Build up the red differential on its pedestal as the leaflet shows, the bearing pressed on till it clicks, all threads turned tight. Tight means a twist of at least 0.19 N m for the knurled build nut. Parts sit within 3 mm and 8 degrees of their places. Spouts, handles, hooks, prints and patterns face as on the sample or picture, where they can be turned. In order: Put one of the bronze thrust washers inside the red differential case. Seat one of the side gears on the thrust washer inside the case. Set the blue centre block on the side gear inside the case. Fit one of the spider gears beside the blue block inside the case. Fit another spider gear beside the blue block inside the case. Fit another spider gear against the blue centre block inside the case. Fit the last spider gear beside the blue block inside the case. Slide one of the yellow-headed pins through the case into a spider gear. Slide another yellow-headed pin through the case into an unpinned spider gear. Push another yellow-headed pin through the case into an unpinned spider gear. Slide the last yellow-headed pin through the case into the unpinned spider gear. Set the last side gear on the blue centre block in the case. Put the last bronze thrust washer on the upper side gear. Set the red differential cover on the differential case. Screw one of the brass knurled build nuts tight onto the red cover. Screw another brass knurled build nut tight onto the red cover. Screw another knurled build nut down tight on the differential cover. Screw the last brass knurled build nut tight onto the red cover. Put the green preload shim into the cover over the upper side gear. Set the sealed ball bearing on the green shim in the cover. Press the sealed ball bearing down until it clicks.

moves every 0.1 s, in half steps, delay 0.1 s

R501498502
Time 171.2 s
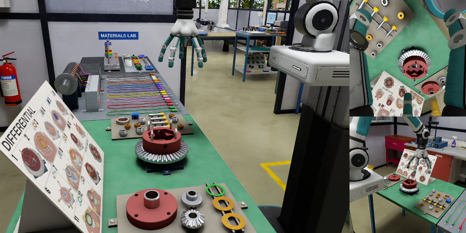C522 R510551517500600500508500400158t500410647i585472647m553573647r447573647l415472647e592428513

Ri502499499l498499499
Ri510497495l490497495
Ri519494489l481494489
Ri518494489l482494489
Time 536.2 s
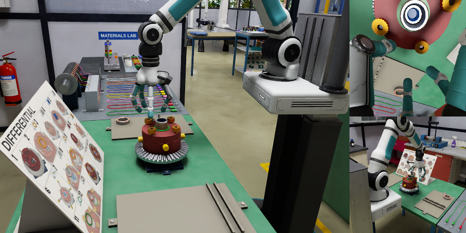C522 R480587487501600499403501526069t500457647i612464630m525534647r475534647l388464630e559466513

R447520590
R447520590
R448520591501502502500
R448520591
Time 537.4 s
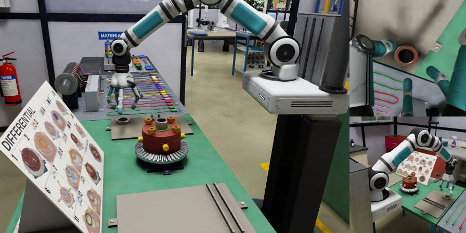C522 R446608542501600499404501528069t500457647i613463629m525535647r475534647l388464629e532491534

R494544512
R501522502
hold
hold
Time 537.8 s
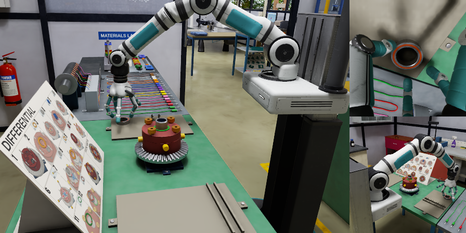C522 R444618546500600500404500529069t500457647i613463629m525535647r475534647l388464629e528498536

hold
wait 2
R502500499
hold
R502498499
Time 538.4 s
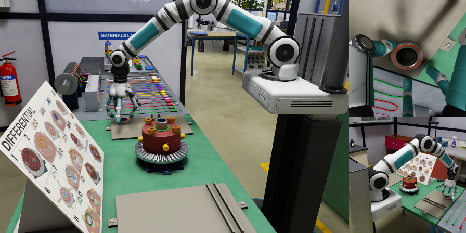C522 R444618546500600500404500529069t500457647i613463629m525535647r475534647l388464629e528498536

hold
hold
hold
R504512502
R504524502499500498500
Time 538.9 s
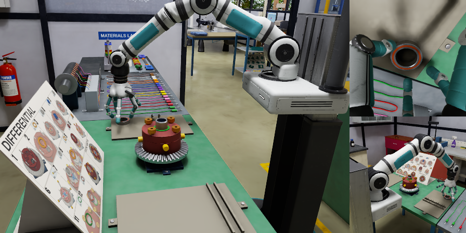C522 R444618545500600500404499529069t500457647i613463629m525535647r475534647l388464629e528498536

R502528503
R501522502
R503514500
R503504500
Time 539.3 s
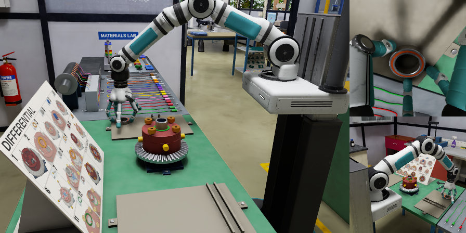C522 R444624546501600500404501529069t500457647i613463629m525535647r475534647l388464629e526501536

hold
Rt500502500m499498500r501498500
Rt500505500m497496500r503496500
Rt500505500r503496500
Rt500505500m497496500r503496500
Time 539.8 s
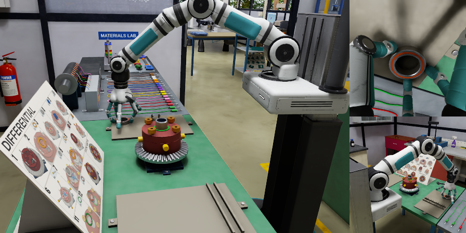C522 R444624546500600500404500529064t500460647i613463629m524532647r477532647l388464629e526502536

Rt500505500m497496500r503496500
Rt500501500m497496500r501500500
Rt500503499m498498499r502498499
Rt500507498i498501502m496495498r504494498l503501503
Rt500511496i495502505m494493497r506491497l505502504
Rt500512495i494502505m494492496r507491496l506502505
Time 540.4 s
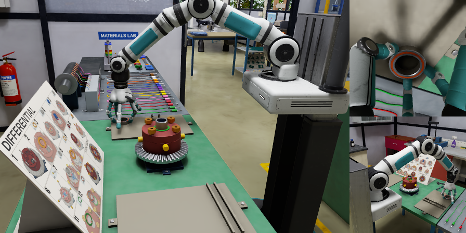C522 R444624546500600500404500529058t500463647i612463630m522530647r478530647l388464630e526502536

Ri494502505m493491496r507490496l506502505
R501492502i494502505l506502505
R501482502i494502505l506502504
R501472502i494502505l506502504
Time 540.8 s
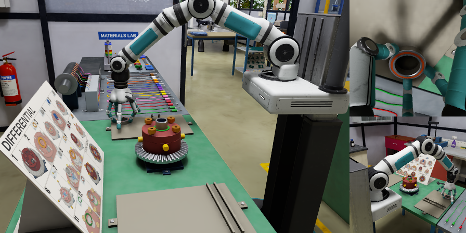C522 R444623546500600500404500529057t500464646i605466636m521529646r478530647l396466636e526501536

R503460500r507491497l507502504
R503436498l507502504
R507416492l507502504
R522418469
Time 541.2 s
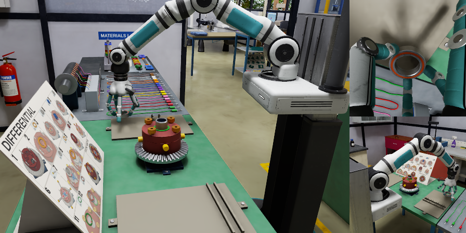C522 R444616546500600500404500529057t500464646i600467640m521529646r478530647l403469641e529496536

R538430441r507491496l505501503
R548444421500498500500
R554454415
R557464412t500511496l502501501
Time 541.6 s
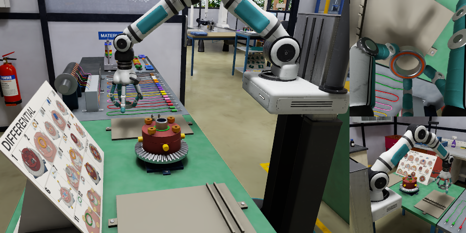C522 R452600532500600500404500528056t500464646i600468640m521529646r478530647l409470644e537484530

R557468412
R557470412
R557470412499498498500
R557472412
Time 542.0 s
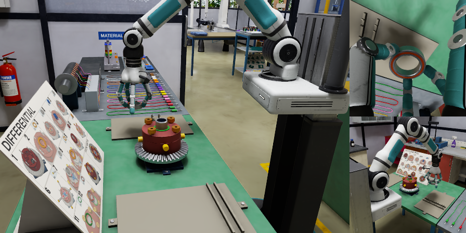C522 R464593513500600500404500528056t500464646i600468640m521529646r478530647l411471645e547474522

R557472412
R557472412
R557472412498498501500
R557474412
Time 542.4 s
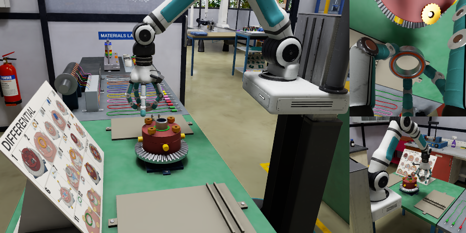C522 R476588494500600500404500527056t500464646i600468640m521529646r478530647l411471645e556468516

R556474415
R555478416
R551486422499498498500
R538502444
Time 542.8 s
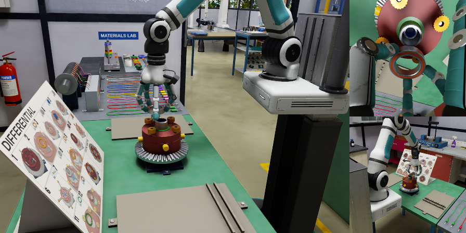C522 R487584475499600500403499526056t500464646i600468640m521529646r478530647l411471645e564464510

R522514469
R510514490
R504504499
hold
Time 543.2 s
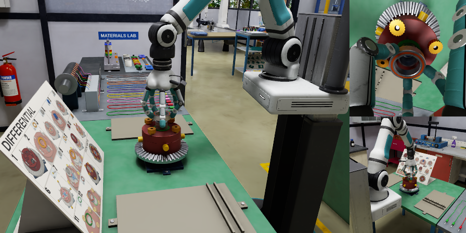C522 R491586469500600500403500525056t500464646i600468640m521529646r478530647l411471645e565464507

R501496502
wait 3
R501496504
hold
hold
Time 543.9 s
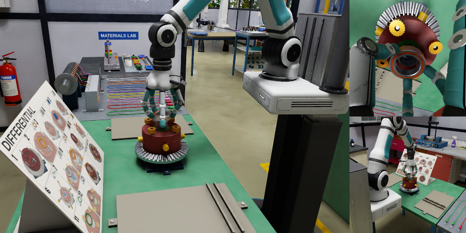C522 R491586469500600500403500525056t500464646i600468640m521529646r478530647l411471645e565464507

hold
R501506502501500502500
R498512501503500500500
R500512500
R501508502
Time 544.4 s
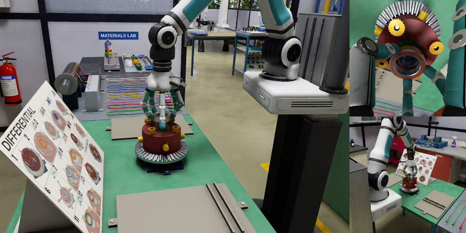C522 R491588469500600501403500525056t500464646i600468640m521529646r478530647l411471645e564465506

R502508503
R502510503
R502514503
R502518503t500508497m494494497r506493497
